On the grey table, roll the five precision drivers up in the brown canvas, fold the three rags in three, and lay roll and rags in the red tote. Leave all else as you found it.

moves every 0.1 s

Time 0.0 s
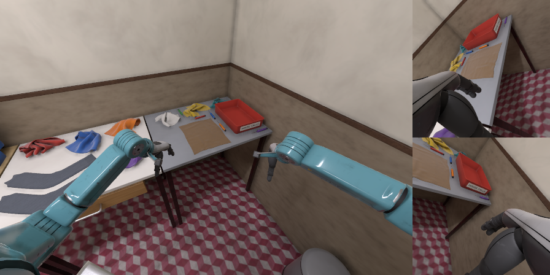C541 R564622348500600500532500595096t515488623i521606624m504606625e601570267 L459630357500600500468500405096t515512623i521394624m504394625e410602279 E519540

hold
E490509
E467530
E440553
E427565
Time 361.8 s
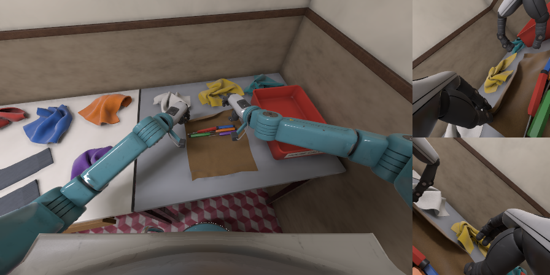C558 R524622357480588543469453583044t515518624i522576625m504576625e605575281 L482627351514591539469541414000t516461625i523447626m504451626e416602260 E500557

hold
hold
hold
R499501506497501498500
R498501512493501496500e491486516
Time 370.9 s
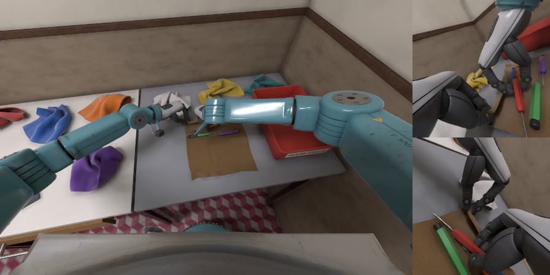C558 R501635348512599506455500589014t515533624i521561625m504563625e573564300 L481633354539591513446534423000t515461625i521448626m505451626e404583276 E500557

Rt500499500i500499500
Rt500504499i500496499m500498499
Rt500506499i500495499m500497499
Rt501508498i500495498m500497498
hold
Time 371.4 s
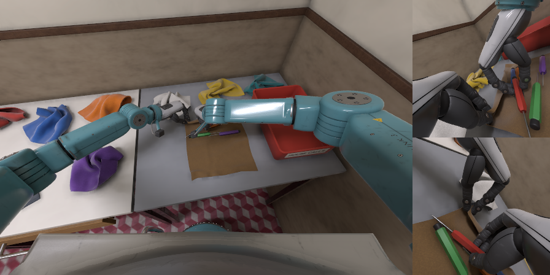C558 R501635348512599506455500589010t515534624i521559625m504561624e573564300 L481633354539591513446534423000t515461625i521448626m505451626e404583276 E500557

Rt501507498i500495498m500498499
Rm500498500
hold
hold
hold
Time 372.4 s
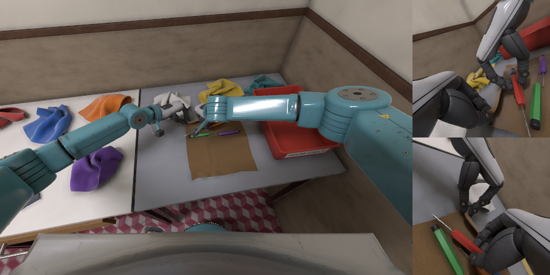C558 R502632348511599506454500589010t515535624i521559625m504560625e574562301 L481633354539591514446534423000t515461625i521448626m505451626e404583276 E500557

R502490499499498502500
R502491499499498502500
R501494499
hold
hold
hold
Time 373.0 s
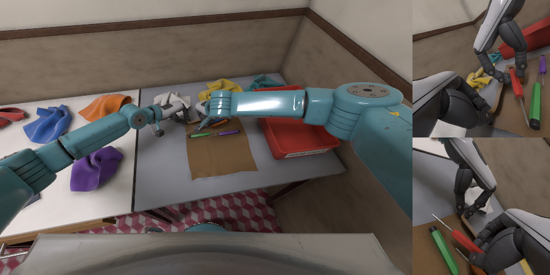C558 R502629347509599505452500588010t515535624i521559625m504560625e577560301 L481633354539591513446534423000t515461625i521448626m505451626e404583276 E500557

R502499498499497500500
R505497496497493501500
R508495493496490501500
R509494491496488501500
R510494490495485501500
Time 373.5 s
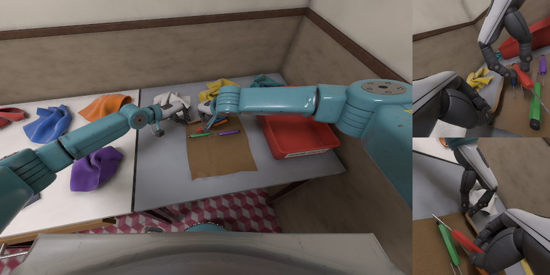C558 R505627345508600502441503581010t515535624i521559625m504560625e582558300 L481633354539591513446534423000t515461625i521448626m505451626e404583276 E500557

R510494490494484501500
R509494491495483501500
R508495490496483500500
R507496491496483500500e507489500
R506497492497483500500e506490500
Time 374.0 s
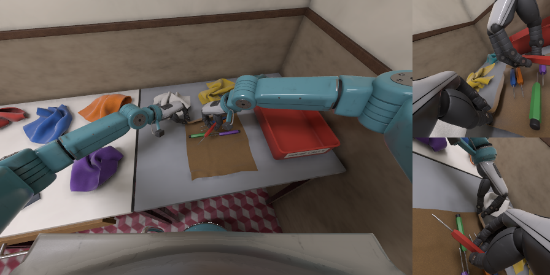C558 R509624339507600496421508561010t515535624i521559625m504560625e589552300 L481633354539591513446534423000t515461625i521448626m505451626e404583276 E500557

R505498492498483500500
R504499492498483499500
R504498493498483498500
R503498492499482498500
R503499492500482498500
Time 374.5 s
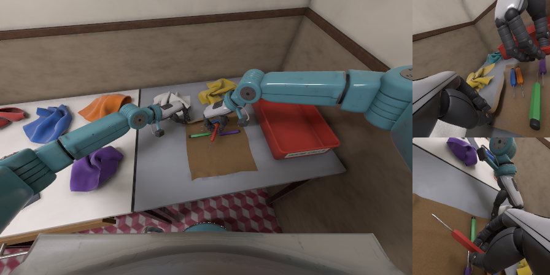C558 R512623335511599496405512530010t515535624i521559625m504560625e590551299 L481633354539591513446534423000t515461625i521448626m505451626e404583276 E500557

R503500493500482497500
R503499494500482497500
R502499494500482497500
R502500494500483498500
R501500495500483498500e494499502
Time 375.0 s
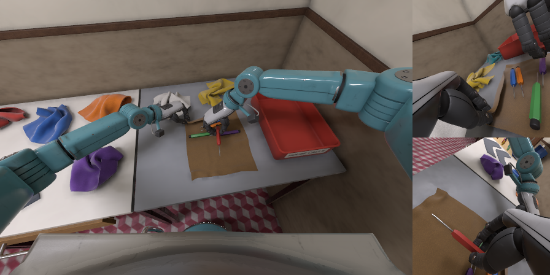C558 R513623332516599500401516498010t515535624i521559625m504560625e589552300 L481633354539591513446534423000t515461625i521448626m505451626e404583276 E500557

R501500495500483498500e492499503
R500500496500482499500e492500502
R500500497500482500500
R499500497500483500500
R498501497500483499500
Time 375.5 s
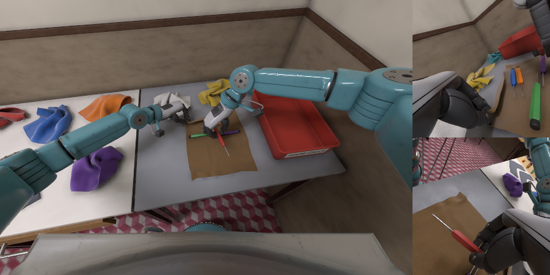C558 R514623330516599506407517466010t515535624i521559625m504560625e584553301 L481633354539591513446534423000t515461625i521448626m505451626e404583276 E500557

R497502497500483499500
R497502497500482500500
R497502497500482500500
R496502497500483500500
R495503497500483500500
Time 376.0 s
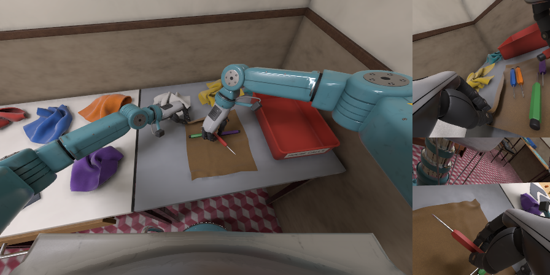C558 R512624329514598511421517441010t515535624i521559625m504560625e578555302 L481633354539591513446534423000t515461625i521448626m505451626e404583276 E500557

R495503498500483500500
R495503497500483500500
R495503497500483500500e484499503
R495503497500482500500
R495502497500482500500
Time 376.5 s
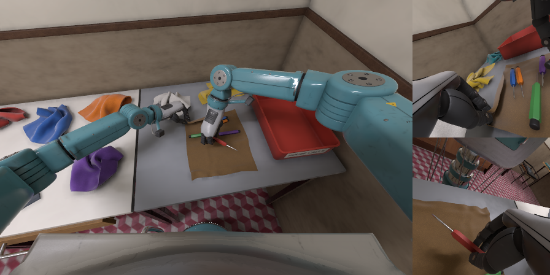C558 R509625327509599515447517417010t515535624i521559625m504560625e570556303 L481633354539591513446534423000t515461625i521448626m505451626e404583276 E500557

R495503496500483500500
R495504496500483500500
R494504496501482500500
R493504496501482500500
R492505496500483500500
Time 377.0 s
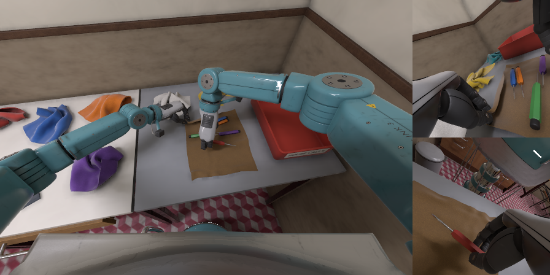C558 R506627325503598517476517404010t515535624i521559625m504560625e562557303 L481633354539591513446534423000t515461625i521448626m505451626e404583276 E500557

R492507497500483500500
R491508497500483501500
R491509497500484501500
R491511498500486500500
R492513499501489500500e482512493
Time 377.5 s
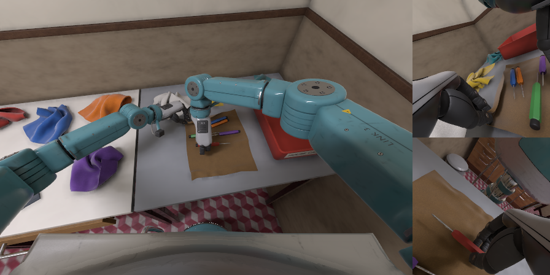C558 R501632324497599517505517402010t515535624i521559625m504560625e551560301 L481633354539591513446534423000t515461625i521448626m505451626e404583276 E500557

R493514499501492500500e485515492
R496510499500496500500e491510495
hold
hold
hold
